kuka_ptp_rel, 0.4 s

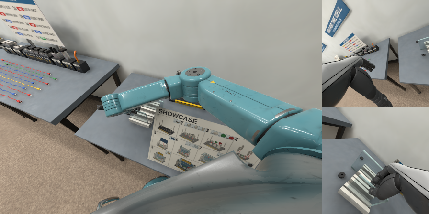R joints 81 2 -98 86 42 -104 124, 496 -17 919, 5 -4 -100, 77 -64 7, 0, tips 15 38 124, 23 52 125, 7 52 125. L joints 67 70 -18 118 77 -105 34, 423 377 1213, 0 0 -100, -100 0 0, 96, tips 15 12 123, 21 -106 124, 4 -106 125. Torso joints 341. Base. Head -20 52. Camera 127 -26 1390, 58 -21 -79, -34 -94 0

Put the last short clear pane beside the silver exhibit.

R: PTP_REL {A1 0.48, A2 0.16, A3 0.51, A4 0.56, A5 0.37, A6 -0.63, A7 -0.19}
